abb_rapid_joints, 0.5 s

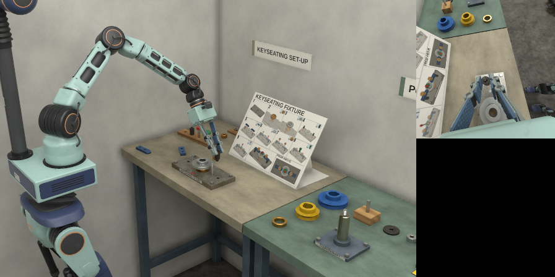R joints -25 48 -39 93 -8 42 -95, 580 -174 140, 4 -55 -83, -99 -12 3, 21. Torso joints 425. Base. Camera -614 -1649 988, 57 73 -39, 79 -62 -1
MoveAbsJ [-24.9,47.8,-39.5,92.7,-7.5,42.4,-95.0], vmax, fine, tool0;
g_MoveTo 20.9;
Set_torso [425.1];
Set_base [0.0,0.0,0.0];

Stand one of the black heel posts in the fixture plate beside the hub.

MoveAbsJ [-23.2,56.5,-39.4,89.4,-3.0,41.8,-89.8], vmax, fine, tool0;
g_MoveTo 11.4;
Set_torso [426.3];
Set_base [0.0,-0.1,0.0];
